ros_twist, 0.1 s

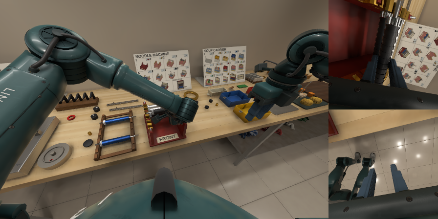R 377 -309 224, -1 1 -100, 26 -96 -1, 32. L 505 -19 138, 73 21 -65, 62 17 76, 24. Base. Head 0 42. Camera 113 0 491, 74 0 -67, 0 -100 0

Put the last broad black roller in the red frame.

right_twist: {linear: {x: 0.000, y: 0.000, z: 0.000}, angular: {x: 0.00, y: 0.00, z: 0.00}}
right_gripper: {position: 0.032}
left_twist: {linear: {x: -0.006, y: 0.018, z: -0.015}, angular: {x: -0.03, y: -0.07, z: 0.00}}
left_gripper: {position: 0.000}
cmd_vel: {linear: {x: 0.000, y: 0.000}, angular: {z: 0.00}}
head: {pan: 0.00, tilt: 0.00}
